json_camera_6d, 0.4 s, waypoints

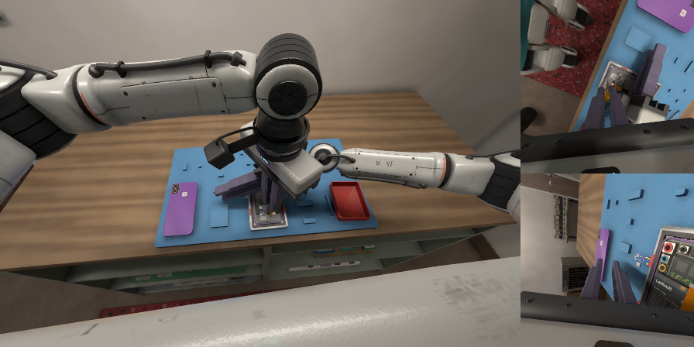R -95 50 507, -90 32 31, 43 50 75, 20. L 25 57 405, 0 58 82, -62 -64 45, 10. Base. Head -8 54. Camera 497, 0 -58 -81
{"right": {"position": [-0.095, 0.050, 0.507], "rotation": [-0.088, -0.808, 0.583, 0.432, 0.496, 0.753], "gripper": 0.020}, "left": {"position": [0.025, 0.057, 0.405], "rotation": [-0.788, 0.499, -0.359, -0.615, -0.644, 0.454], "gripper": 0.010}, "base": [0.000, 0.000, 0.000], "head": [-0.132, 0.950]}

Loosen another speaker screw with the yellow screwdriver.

{"right": {"position": [-0.095, 0.050, 0.508], "rotation": [-0.088, -0.808, 0.582, 0.433, 0.496, 0.753], "gripper": 0.020}, "left": {"position": [0.028, 0.057, 0.406], "rotation": [0.063, 0.811, -0.582, -0.998, 0.049, -0.041], "gripper": 0.000}, "base": [0.000, 0.000, 0.000], "head": [-0.134, 0.949]}
